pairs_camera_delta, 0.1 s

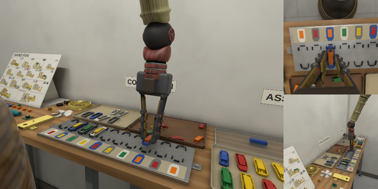R 23 115 475, -8 99 14, -91 -13 39, 22. Base. Camera 267, 4 -97 -22

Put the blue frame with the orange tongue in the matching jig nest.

position x=-1 y=+4 z=+0 rotation rx=+0.0 ry=-0.5 rz=-0.1 grip=-9 | base forward=+0 left=+0 turn_left=+0.0
